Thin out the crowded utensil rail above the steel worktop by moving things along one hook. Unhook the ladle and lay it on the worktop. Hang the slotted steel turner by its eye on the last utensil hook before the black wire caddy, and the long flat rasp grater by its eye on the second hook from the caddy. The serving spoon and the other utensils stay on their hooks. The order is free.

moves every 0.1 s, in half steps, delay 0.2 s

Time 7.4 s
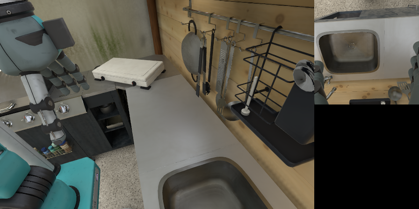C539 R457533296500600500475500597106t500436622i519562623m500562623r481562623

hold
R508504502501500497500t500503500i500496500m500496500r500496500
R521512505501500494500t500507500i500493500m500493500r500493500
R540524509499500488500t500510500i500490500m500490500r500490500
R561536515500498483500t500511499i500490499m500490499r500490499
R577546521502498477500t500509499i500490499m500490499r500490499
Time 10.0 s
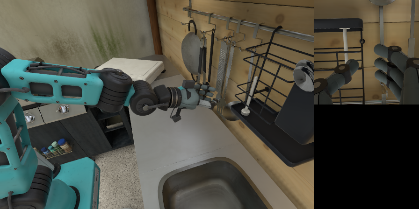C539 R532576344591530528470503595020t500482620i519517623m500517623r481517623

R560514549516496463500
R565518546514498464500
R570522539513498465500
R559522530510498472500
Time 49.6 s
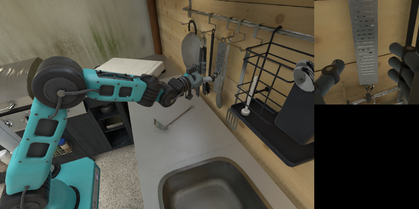C539 R542576388584500554446500584055t500464622i519534623m500534623r481534623

R540500524
R533500521
R525500515
R514500507
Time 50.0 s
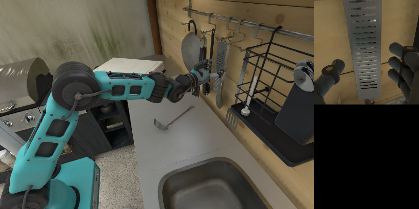C539 R550576393584500554446500584055t500464622i519534623m500534623r481534623

R507500503
hold
hold
hold
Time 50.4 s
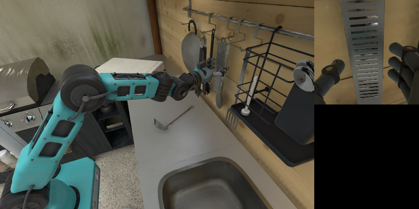C539 R552576394584500554446500584055t500464622i519534623m500534623r481534623

Rt500504500i500497500m500497500r500497500
Rt500505500i500495500m500495500r500495500
Rt500505500
Rt500505500i500495500m500495500r500495500
Rt500505500i500495500m500495500r500495500
Rt500505500i500495500m500495500r500495500
Rt500505500i500495500m500494500r500494500
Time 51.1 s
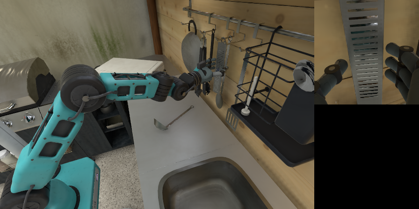C539 R552576394584500554446500584045t500469622i519529623m500529624r481529624

Rt500501500i500494500m500494500r500494500
Rt500501500i500499500m500499500r500499500
Rt500510498i500497499m500496499r500496499
Rt500519495i500494498m500493498r500493498
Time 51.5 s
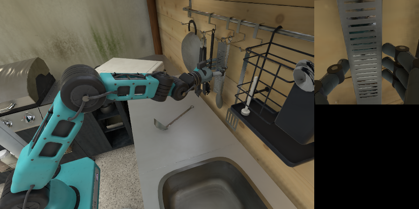C539 R552576394584500554446500584039t500471622i519525624m500525624r481525624

Rt500523493i500490497m500490497r500489497
R497498499m500489497
R492494503499502503500i500488497m500488497r500488497
R485492503496508508500t500521493
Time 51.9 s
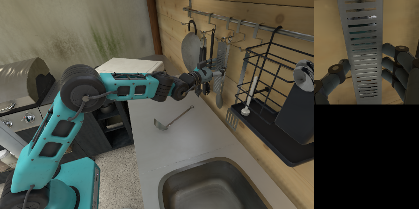C539 R552576394584500554446500584037t500473622i519525623m500525624r481525624

R477494498494514516500
R471494493490518521500
R467492491488520525500
R466490492487522528500
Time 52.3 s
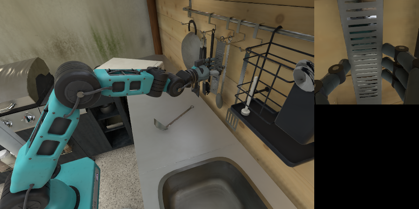C539 R548575394587508548452499588037t500473621i519524623m500525623r481525623

R467490494487522528500
R473492496490518521500
R480492499493514514500
R490498500497508509500
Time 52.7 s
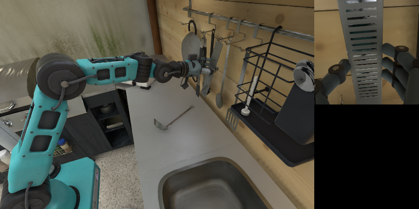C539 R542574392590529533465499594037t500473621i519524623m500525623r481525623

hold
hold
R500500500
hold
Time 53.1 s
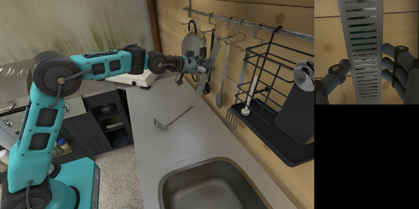C539 R540573392590534528470500595037t500473621i519524623m500525623r481525623

R496498498
R488496493
R483492492
R484484494
R485480496
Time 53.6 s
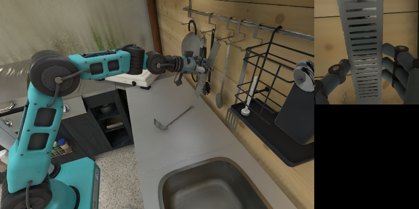C539 R538573391590534528470500595037t500473621i519524623m500525623r481525623

R482476495
R485478488
R488482475
R497486453
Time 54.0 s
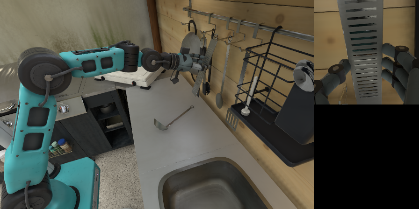C539 R535569390590534528470500595037t500473621i519524623m500525623r481525623

R508492437
R518502437
R522512461
R523518484
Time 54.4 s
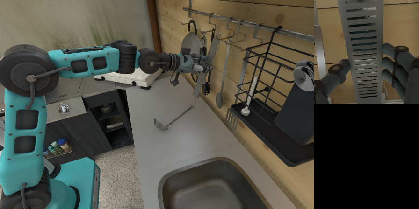C539 R536567378590534528470500595037t500473621i519524623m500525623r481525623

R518520498
R513518501
R512518504
R517516503501500497500
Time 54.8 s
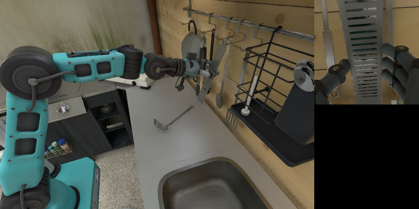C539 R539570376590534528470500595037t500473621i519524623m500525623r481525623

R521514505502500492500
R530514509505500482500
R542512512508500473500
R551512514511500466500
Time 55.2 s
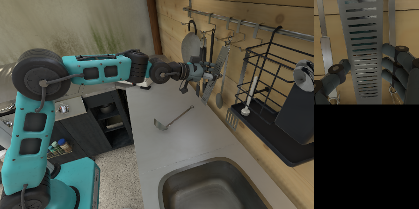C539 R544573378591528529470500595037t500473621i519524623m500525623r481525623

R551510514511500466500
R539508512510500472500
R527510508505500479500
R514506503502500489500
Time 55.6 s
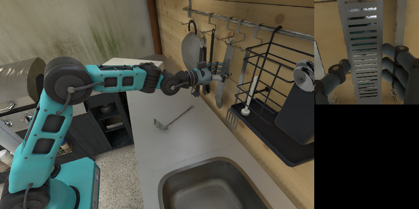C539 R554575380595505530470500595037t500473621i519524623m500525623r481525623

hold
hold
hold
R500500500t500516496i500491499m500491498r500491498
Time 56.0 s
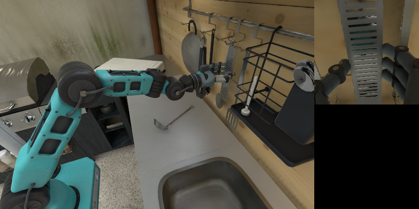C539 R556576381595500530470500595037t500473621i519524623m500525623r481525623

Rt500506499i500497500m500497500r500497500
Rt500499500i500501500m500501500r500501500
hold
Rt500499500m500501500r500501500
Ri500501500m500501500r500501500
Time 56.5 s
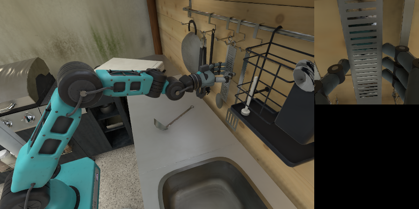C539 R556576381595500530470500595040t500471622i519526623m500526624r481526624

Rt500497500i500503500m500503500r500503500
Rt500493500i500507500m500507500r500507500
Rt500492500i500508500m500508500r500508500
Rt500495500
hold
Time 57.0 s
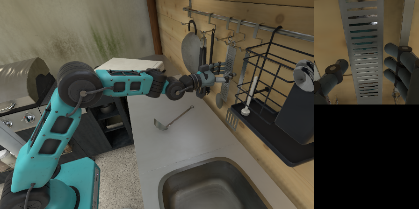C539 R556576381595500530470500595050t500466622i519531623m500532624r481532624

hold
R498500501
R490500500
R478500496
R456498489
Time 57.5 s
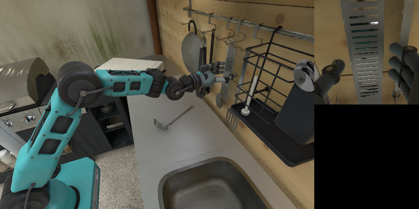C539 R555576381595500530470500595056t500464622i519534623m500535624r481535624

R437498485499500503500t500498500i500502500m500502500r500502500
R423492482497500509500
R419488480494500516500
R421484479495500518500t500497500i500503500m500502500r500502500
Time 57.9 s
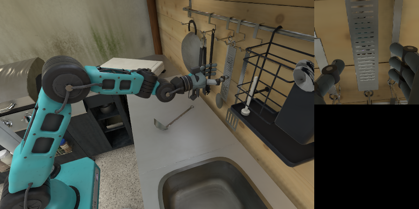C539 R545576378595502530470500595057t500464622i519535623m500535624r481536624

R428484483495500518500t500498500i500502500
R445488486496502515500t500497500i500502500m500502500r500502500
R468494492497500509500t500498500
R485498496
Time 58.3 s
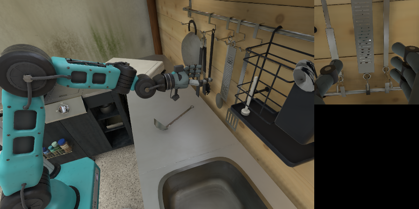C539 R529573374594514530470500595061t500462622i519538623m500537624r481537624

hold
hold
hold
hold
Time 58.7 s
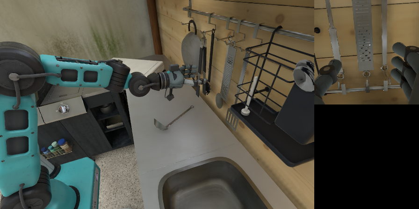C539 R526572373594517530470500595063t500460622i519538623m500538624r481538624

hold
hold
hold
hold
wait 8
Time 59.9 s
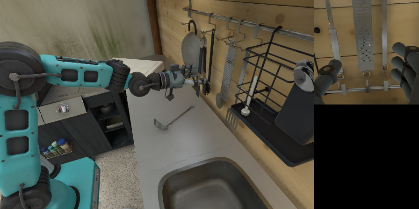C539 R526572373594517530470500595063t500460622i519538623m500538624r481538624

done
